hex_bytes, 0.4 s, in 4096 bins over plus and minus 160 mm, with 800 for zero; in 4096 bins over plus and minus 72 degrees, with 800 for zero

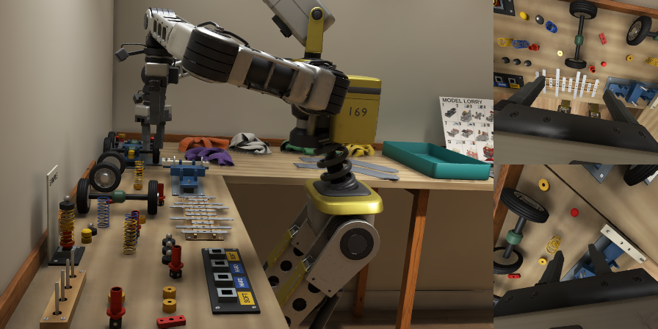R -262 281 1513, 1 100 0, 52 0 85, 48. L -196 149 1179, 0 100 0, -7 0 100, 110. Base. Camera 384, 1 21 98, 100 -7 0

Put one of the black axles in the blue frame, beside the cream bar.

93B357774803800C0490E800800800800800800000800800800
